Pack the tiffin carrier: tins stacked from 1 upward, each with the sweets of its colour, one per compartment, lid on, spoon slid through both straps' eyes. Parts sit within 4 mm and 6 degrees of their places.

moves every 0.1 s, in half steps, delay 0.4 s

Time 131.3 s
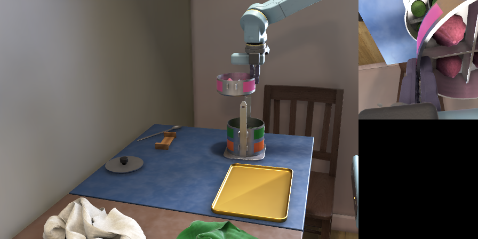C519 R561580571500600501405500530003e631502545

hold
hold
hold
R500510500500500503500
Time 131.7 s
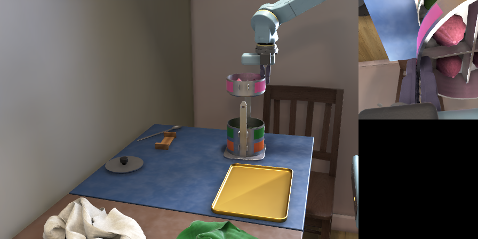C519 R568582571501600501404500526003e637500540

R500522500
R500534500
R500540500
R500544500
R499546499
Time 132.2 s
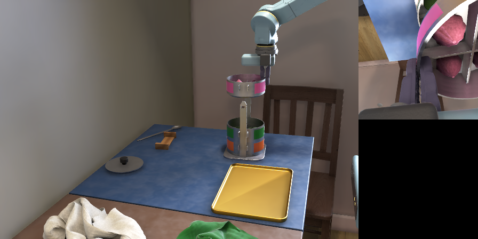C519 R568583571500600501404500526003e636500540

R501558499
R500564500
R500554500e483516531
R501542499
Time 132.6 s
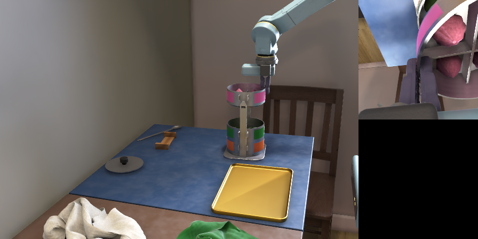C519 R568592572500600501404500526003e634501544

R500528500
R500520500
R500512500
R500506500500502500510
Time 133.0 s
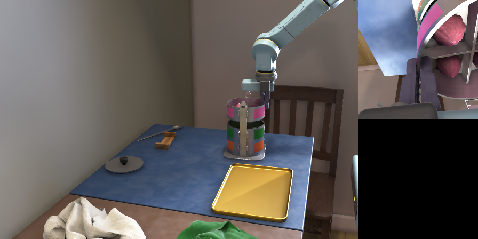C519 R568605571500600501404500526003e630505550

R500502500500500500506
hold
hold
hold
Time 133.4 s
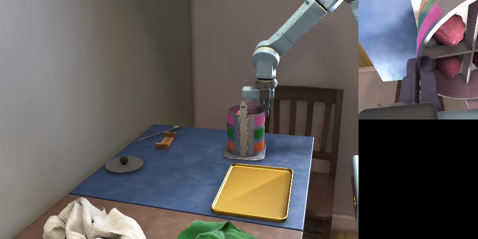C519 R568611571500600501403499526003e628507553

hold
R500492500
R501480499
R504466499
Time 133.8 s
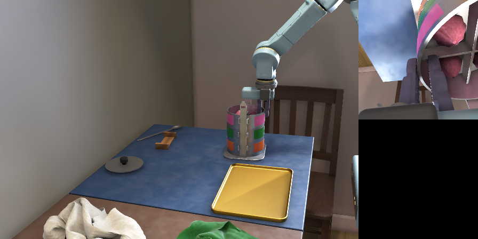C519 R568611571500600501403500526012e628507553

R500458500499502501500
R469456506493514501500
R434462510489526503527
R408482510486532506500
R400502508484534507500
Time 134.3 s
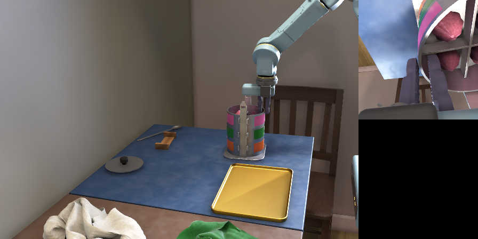C519 R569608571500600501404499526012e630505551

R391516505484536507500
R393522501486536509500
R391524496487536513500
R392526495487534513500
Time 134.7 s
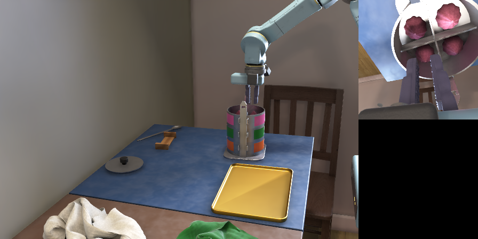C519 R557599573496600494409499542019e625508554

R392528492489534511500
R395532489490534513500
R397532488492534514500
R395532484492536517500
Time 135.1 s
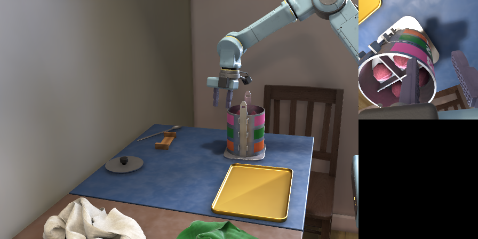C519 R533603574487598485424499565039e611519561

R395534481492536517500
R397534479493536516500
R397534477494536517500
R397534474496536518500
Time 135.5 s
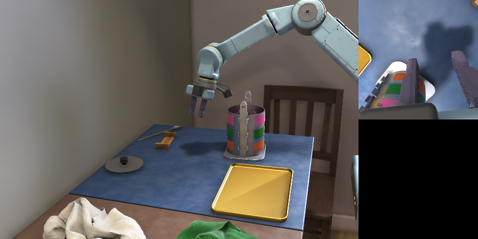C519 R510609572474595482443500582039e596530563

R401534472497534517500
R404536469497534517500
R404536467499534518500
R402536465502536518500
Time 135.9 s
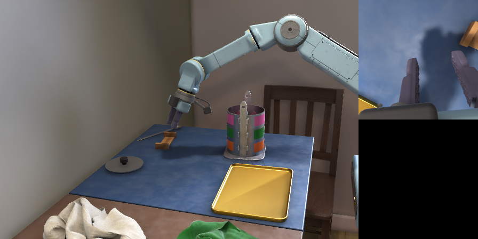C519 R489616568460590485464499593039e582542558

R408536462502536518500
R415532461502534518500
R436524468501524513500
R459516476503516508500
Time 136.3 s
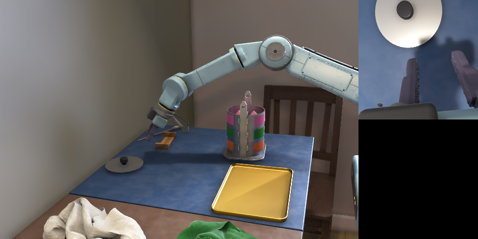C519 R465625561445583497493499600039e569556547

R480506492
R493502496
hold
hold
